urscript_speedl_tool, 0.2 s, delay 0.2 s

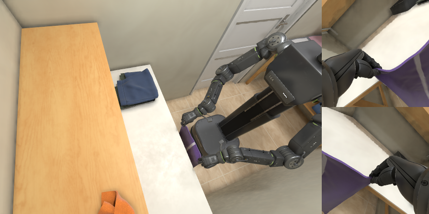R 279 903 365, -17 98 -14, -91 -21 -36, 0, tips 10 32 105, 20 40 105, 6 42 107, -8 36 47, -18 35 43. L 360 904 142, -22 98 0, 93 21 30, 0, tips 11 -34 105, 21 -41 105, 5 -41 105, -8 -36 47, -18 -35 42. Base. Camera 980, 12 87 47, 99 -14 0

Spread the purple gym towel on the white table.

speedl(in_tool([0.002, -0.003, -0.003, 0.00, 0.00, 0.00]), a=5) # right
rq_move(255) # right
set_thumb([0.000, 0.000, 0.000]) # right
set_index([0.000, 0.000, 0.000]) # right
set_middle([0.000, 0.000, 0.000]) # right
set_ring([0.000, 0.000, 0.000]) # right
set_little([0.000, 0.000, 0.000]) # right
speedl(in_tool([-0.001, 0.002, -0.002, 0.00, 0.00, 0.00]), a=5) # left
rq_move(255) # left
set_thumb([0.000, 0.000, 0.000]) # left
set_index([0.000, 0.000, 0.000]) # left
set_middle([0.000, 0.000, 0.000]) # left
set_ring([0.000, 0.000, 0.000]) # left
set_little([0.000, 0.000, 0.000]) # left
set_base([0.178, 0.002, 0.01])
